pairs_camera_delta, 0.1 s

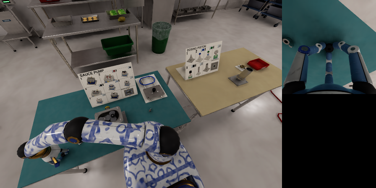R -522 401 689, 0 57 82, -94 28 -20, 24, tips 0 -19 147, 18 10 146, -18 10 147. Base. Head -20 54. Camera 809, 0 -58 -81

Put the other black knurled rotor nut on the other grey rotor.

position x=+0 y=+0 z=+1 rotation rx=+0.1 ry=+0.0 rz=+0.0 grip=-16 thumb thumb_x=+0 thumb_y=+1 thumb_z=-1 index index_x=-1 index_y=-1 index_z=-1 middle middle_x=+1 middle_y=-1 middle_z=-1 | base forward=+0 left=+0 turn_left=+0.0
